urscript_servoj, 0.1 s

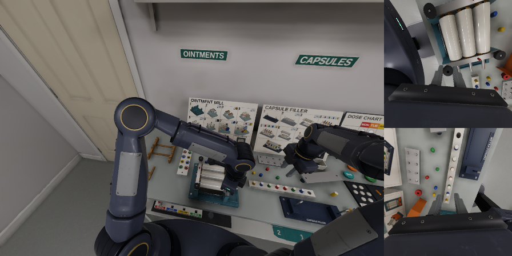R joints -25 17 -46 102 -8 59 60, 412 -340 174, 0 0 -100, -97 -26 0, 31. L joints -22 46 43 104 -43 67 157, 303 -92 146, 0 0 -100, 94 -34 0, 24. Torso joints 589. Base. Camera 54 14 707, 71 13 -69, 18 -98 0
servoj([-0.4391, 0.3001, -0.7953, 1.7841, -0.1328, 1.0334, 1.0490]) # right
rq_move(184) # right
servoj([-0.3769, 0.8042, 0.7522, 1.8160, -0.7571, 1.1703, 2.7366]) # left
rq_move(200) # left
set_torso([0.589])
set_base([0.000, 0.000, 0.0000])

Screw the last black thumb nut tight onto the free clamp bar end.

servoj([-0.3809, 0.8057, 0.7488, 1.8151, -0.7556, 1.1689, 2.7458]) # left
rq_move(255) # left
